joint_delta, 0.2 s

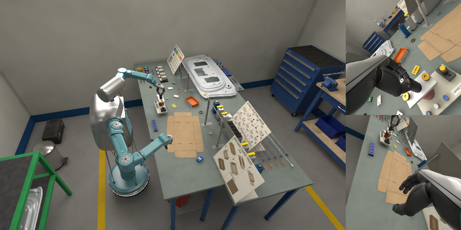R joints 75 84 -68 114 105 -59 -26, 413 -335 247, 0 0 -100, 62 78 0, 40, tips 15 19 124, 24 74 125, 7 74 125. L joints 91 77 -94 103 71 -50 28, 504 403 198, -1 1 -100, -100 10 1, 11, tips 17 -34 124, 24 -59 125, 6 -60 125. Torso joints 385. Base. Camera 213 -1251 1466, 18 70 -69, 97 -25 0

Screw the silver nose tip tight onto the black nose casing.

R500499500500499499501501t500501500i500500500m500500500 L484495520415728532121489t499488496i499505499m500507497 B500500500
